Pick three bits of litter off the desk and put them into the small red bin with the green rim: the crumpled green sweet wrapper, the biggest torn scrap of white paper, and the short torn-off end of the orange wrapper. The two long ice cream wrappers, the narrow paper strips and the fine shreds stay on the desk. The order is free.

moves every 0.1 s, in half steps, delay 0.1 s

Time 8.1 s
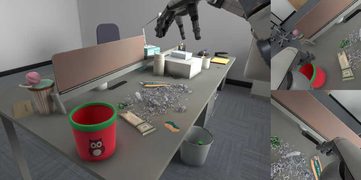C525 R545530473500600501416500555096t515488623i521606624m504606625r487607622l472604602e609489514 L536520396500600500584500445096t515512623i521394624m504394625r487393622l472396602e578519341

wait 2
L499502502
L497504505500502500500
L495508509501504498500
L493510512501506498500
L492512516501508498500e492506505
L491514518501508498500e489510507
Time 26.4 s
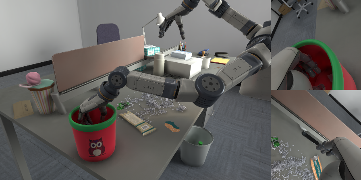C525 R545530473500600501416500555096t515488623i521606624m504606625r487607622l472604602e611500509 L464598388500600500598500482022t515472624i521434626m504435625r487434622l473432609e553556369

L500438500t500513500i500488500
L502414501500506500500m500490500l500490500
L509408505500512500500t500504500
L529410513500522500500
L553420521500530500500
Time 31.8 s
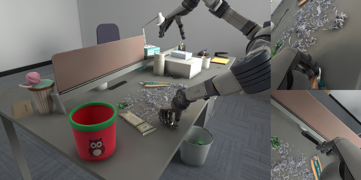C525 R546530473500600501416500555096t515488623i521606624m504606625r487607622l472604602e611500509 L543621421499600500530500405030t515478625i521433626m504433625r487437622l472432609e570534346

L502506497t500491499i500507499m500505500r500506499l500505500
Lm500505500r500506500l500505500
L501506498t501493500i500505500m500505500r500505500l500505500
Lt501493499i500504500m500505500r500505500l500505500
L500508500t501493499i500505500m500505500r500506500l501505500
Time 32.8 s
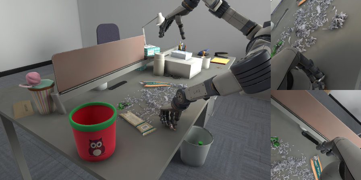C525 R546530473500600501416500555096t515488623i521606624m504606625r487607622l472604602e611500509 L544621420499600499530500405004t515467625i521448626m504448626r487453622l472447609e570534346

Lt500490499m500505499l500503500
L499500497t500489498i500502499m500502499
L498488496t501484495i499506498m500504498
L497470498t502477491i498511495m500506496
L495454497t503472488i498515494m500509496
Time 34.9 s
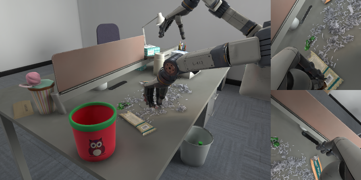C525 R545530473500600501416500555096t515488623i521606624m504606625r487607622l472604602e611500509 L519588409493600494541498409000t515462625i523451625m502451626r487453622l472451609e577519344

L423438469497488508500
L424440467495488509500
L421444465495488509500
L416452465495488509500
L412464460495488509500
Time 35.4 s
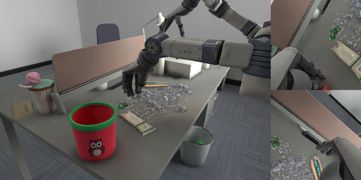C525 R545530473500600501416500555096t515488623i521606624m504606625r487607622l472604602e611500509 L499573400487599490550498414000t515462625i523451625m502451626r487453622l472451609e572525345

L410476456495486509500e438598555
L407488457496486507500
L405498460495488509500
L410520463494488510500
L419546467494488510500
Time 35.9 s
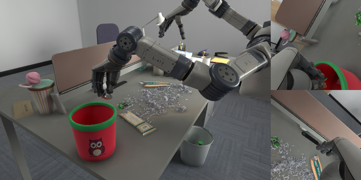C525 R545530473500600501416500555096t515488623i521606624m504606625r487607622l472604602e611500509 L472570389482597485561499421000t515461625i523451625m502451626r487453622l472451609e554546364

L439568474495490509500
L461584483495492509500
L480584490
L493576496
L498560499
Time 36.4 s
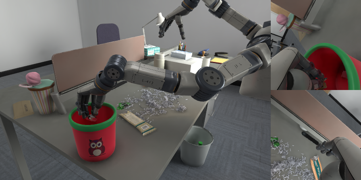C525 R545530473500600501416500555096t515488623i521606624m504606625r487607622l472604602e611500509 L463589384479596481566500424000t515461625i523451625m502451626r487453622l472451609e552551369

L500548500
L500530500
L500512500
L500502500
hold
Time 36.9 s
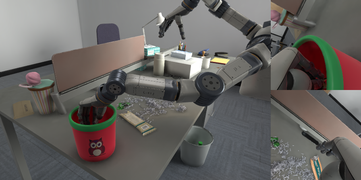C525 R545530473500600501416500555096t515488623i521606624m504606625r487607622l472604602e611500509 L463598385478596481566500424000t515461625i523451625m502451626r487453622l472451609e553555369

hold
Lt502476490i496512495m502505496r500498500l500498500
Lt501489495i498501498m501497498r500492501l499493501
Lt501505498i499487501m500487499r500486500l500484500
Lt502511500i501483501m501485500r500483501l500486500
Lt501514501i500485500m501487501r501490499l500492499
Lt500509501i500494499m501494500r500494500l501494500
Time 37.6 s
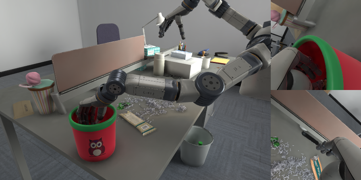C525 R545530473500600501416500555096t515488623i521606624m504606625r487607622l472604602e611500509 L463598385478596481566500424015t515467624i521436626m504438625r487437622l472436610e553555369

Lt500503500i500500499
Lr500499500
hold
hold
L500470500t500506500i500494500m500494500r500493500l500494500
L499438502t500512500i500488500m500488500r500487500l500488500
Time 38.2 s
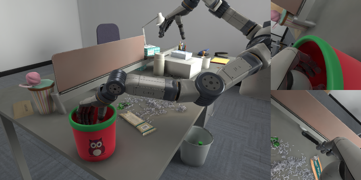C525 R545530473500600501416500555096t515488623i521606624m504606625r487607622l472604602e611500509 L463597384478596481565500424023t515472624i521434625m504434625r488434622l473432610e553555369

L501414503501498498500r500489500
L503406511502496497500
L506408532505494496500
L511424558506492494500
L517456583507492493500
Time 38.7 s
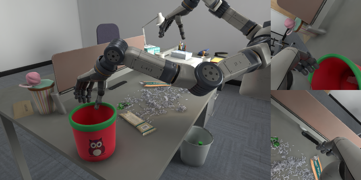C525 R545530473500600501416500555096t515488623i521606624m504606625r487607622l472604602e611500509 L464574389481597483568501427047t515484624i521422625m504422625r488422622l473420610e550547370

L520486601507492493500
L522510605506492494500
L521524603506492494500e494520525
L522534601509492494500e493520526
L522542598509492494500
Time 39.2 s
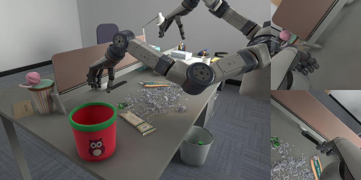C525 R545531473500600501416500555096t515488623i521606624m504606625r487607622l472604602e611500509 L470573417488598487574500433047t515484624i521422625m504422625r488422622l473420610e548550377

L519552594507492493500
L517558590506492494500
L518562589508490495500
L518562584508490495500
L519564587507492493500
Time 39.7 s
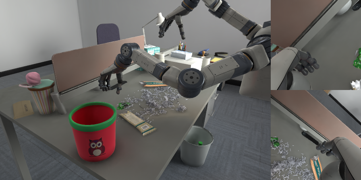C525 R545530473500600501416500555096t515488623i521606624m504606625r487607622l472604602e611500509 L476588442494600493579500439047t515484624i521422625m504422625r488422622l473420610e547558387

L517560583506492494500
L515556578508492495500
L515550568507494497500
L512542557505494496500
L510532544
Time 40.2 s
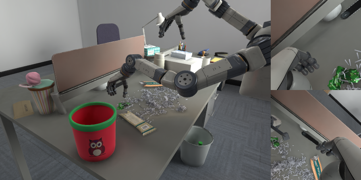C525 R545530473500600501416500555096t515488623i521606624m504606625r487607622l472604602e611500509 L481604463500600498583499445047t515484624i521422625m504422625r488422622l473420610e548564402

L504516524
L502504508
hold
hold
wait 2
L500516500501498498500
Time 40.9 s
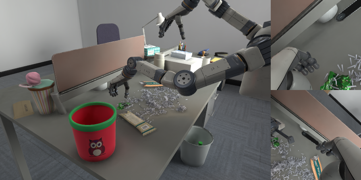C525 R545530473500600501416500555096t515488623i521606624m504606625r487607622l472604602e611500509 L482607468500600499584499446047t515484624i521422625m504422625r488422622l473420610e549565407

L501544503
L501562506503500499500
L501560506502502501500
L500548504
L501536506
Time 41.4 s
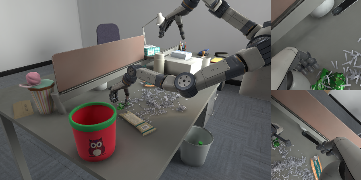C525 R545530473500600501416500555096t515488623i521606624m504606625r487607622l472604602e611500509 L482618469501600500584499446047t515484624i521422625m504422625r488422622l473420610e551569409

L501524503
L503520499
hold
L504518498m500499501
L504516498i500498501
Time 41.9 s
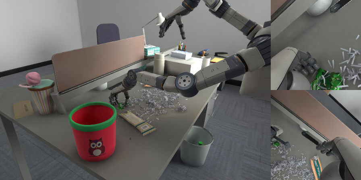C525 R546530473500600501416500555096t515488623i521606624m504606625r487607622l472604602e611500509 L482621470500600501584500446047t515485624i521424625m504423625r488422622l473420610e551569411

L504514498t501498501
Li500497501
Li500497500
Lt501498500
hold
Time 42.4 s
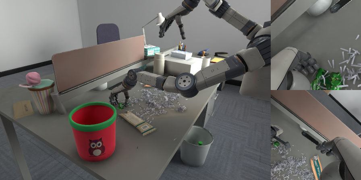C525 R546530473500600501416500555096t515488623i521606624m504606625r487607622l472604602e611500509 L482621470500600501584500446047t515485625i521423626m504423625r488422622l473420610e551569410

hold
Lm500499501
hold
hold
hold
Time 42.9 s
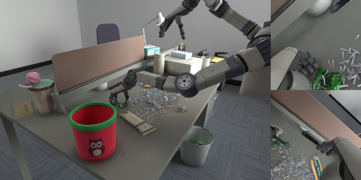C525 R546530473500600501416500555096t515488623i521606624m504606625r487607622l472604602e611500509 L482621470500600500584500446048t515485625i521421626m504423625r488422622l473420610e551569410

Lt501494500i500503500m500503500r500504500l500502500
Li500505500m500505500r500505500l500503500
L502514497498500496500i500505500r500505500
L502512497i500506500m500505500r500505500l500503500
Lt500495500m500505500r500505500l500503500
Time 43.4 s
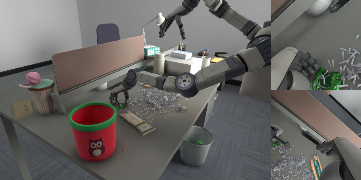C525 R546530473500600501416500555096t515488623i521606624m504606625r487607622l472604602e611500509 L482621470501600500584500446042t515482625i521424626m504427625r488426622l473423610e551569411

Lt500495500i500506500m500505500r500505500l500503500
Lt500495500i500506500m500505500r500506500l500503500
Lt500494500i500507500m500505500r500506500l500504500
Lt500494500i500507500m500505500r500506500
Lt500494499i500508499m500505500r500506500l500504500
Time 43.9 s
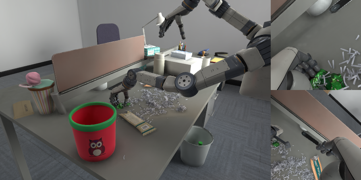C525 R546530473500600501416500555096t515488623i521606624m504606625r487607622l472604602e611500509 L482621470501600501584500446030t515476625i521428626m504434625r488435622l473428610e551569411

Lt500494499i500508499m500505500r500506500l500505500
L504514498t500494500i500507500m500505500r500506500l500505500
Li500506500m500505500r500506500l500506500
Lt500496500i500506500m500505500r500506500l500506500
L505514496t500494500i500508500m500505500r500506500l500506500
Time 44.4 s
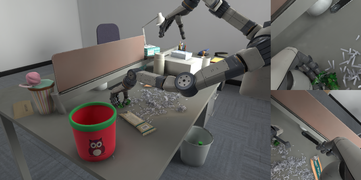C525 R546530473500600501416500555096t515488623i521606624m504606625r487607622l472604602e611500509 L481621470501600501584500446015t515469625i521437626m504442625r488444622l472435610e551569411

Lt500494500i500507500m500505500r500506500l500506500
Lt500494500i500508499m500506500r500505499l500506500
L505514496t500493499i500510498m500506499l500506499
Lt500493499i500509498m500506499l500506499
Lt500493500i500507499r500501500l500506500
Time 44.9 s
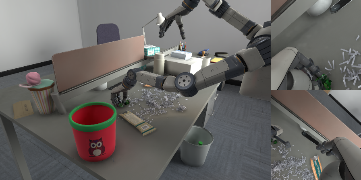C525 R546530473500600501416500555096t515488623i521606624m504606625r487607622l472604602e611500509 L482621470501600500584500446000t515462625i521446626m504450626r487452621l472445610e551569411

L502510497t500493499m500502500
L503500495t500490497i499506498m500503499l501503500
L503486492t501481493i498511496m501506497
L502466489t502473488i498515494m501508496
L500448488t503472488
